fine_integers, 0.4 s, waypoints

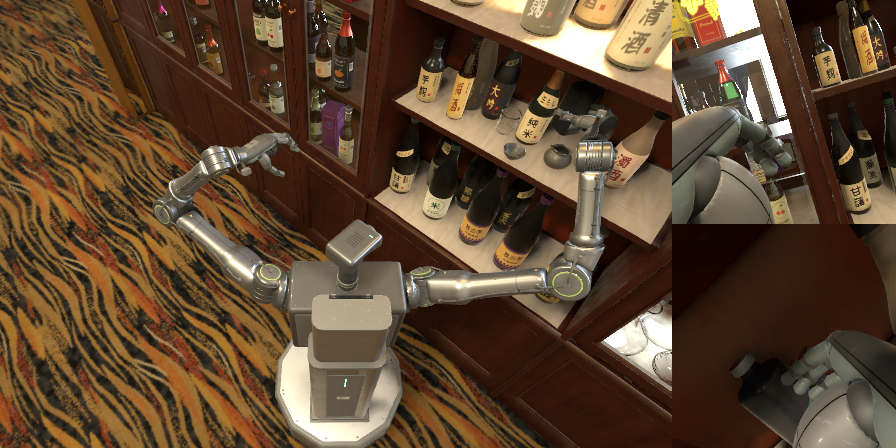R 400 -665 1429, 96 18 -23, 18 -98 -1, 97, tips 18 -2 148, 25 113 149, 5 113 149, -15 114 145, -33 114 127. L 427 199 1196, 22 -61 -77, -71 44 -55, 78, tips 18 -8 148, 28 -103 149, 8 -103 149, -12 -48 79, -26 -47 71. Camera -557 69 2110, 61 -3 -79, -1 -100 3
39952,-66529,142852,-23593,-2125,-18734,9681,1768,-169,14789,2494,11302,14908,484,11281,14907,-1477,11379,14467,-3265,11414,12687,42689,19906,119571,12425,-26097,10485,7752,1811,-790,14819,2800,-10327,14938,754,-10317,14904,-1228,-4759,7875,-2574,-4651,7124

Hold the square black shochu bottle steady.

40455,-67381,142733,-23714,-1910,-18913,9673,1787,-192,14768,2493,11312,14858,480,11271,14909,-1486,11411,14471,-3254,11417,12700,42657,19392,119708,11920,-26336,10468,7769,1826,-755,14819,2797,-10349,14938,750,-10338,14907,-1237,-4761,7880,-2539,-4652,7135
